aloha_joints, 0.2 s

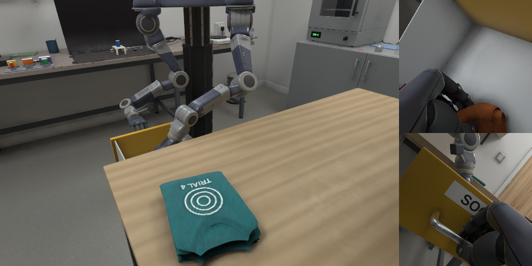R joints 76 -20 -14 85 69 -89 -115, 352 -203 682, 51 36 -78, 65 44 62, 1, tips 15 40 124, 21 55 125, 4 56 125, -13 59 121, -28 57 108. L joints 0 41 -64 52 47 -42 -32, 515 -83 654, 12 11 -99, -34 94 6, 20, tips 14 -24 125, 21 -56 126, 4 -61 126, -13 -58 122, -28 -61 109. Torso joints 538. Base. Camera 1277 136 1255, -87 -9 -49, -9 100 -2
[0.005, 0.712, -1.116, 0.905, 0.818, -0.738, -0.563, 0.21, 0.014, -0.024, 0.125, 0.021, -0.056, 0.126, 0.004, -0.061, 0.126, -0.013, -0.058, 0.122, -0.028, -0.061, 0.109, 1.335, -0.356, -0.240, 1.477, 1.206, -1.551, -2.014, 0.01, 0.015, 0.040, 0.124, 0.021, 0.055, 0.125, 0.004, 0.056, 0.125, -0.013, 0.059, 0.121, -0.028, 0.057, 0.108, 0.538, 0.000, 0.000, 0.000]

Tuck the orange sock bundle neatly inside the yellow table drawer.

[0.005, 0.706, -1.115, 0.896, 0.827, -0.728, -0.575, 0.02, 0.015, -0.026, 0.124, 0.021, -0.049, 0.125, 0.004, -0.055, 0.125, -0.013, -0.052, 0.122, -0.028, -0.056, 0.109, 1.335, -0.361, -0.240, 1.485, 1.207, -1.554, -2.007, 0.00, 0.020, 0.058, 0.117, 0.020, 0.049, 0.122, 0.004, 0.054, 0.124, -0.013, 0.055, 0.120, -0.026, 0.056, 0.108, 0.538, 0.000, 0.000, 0.000]
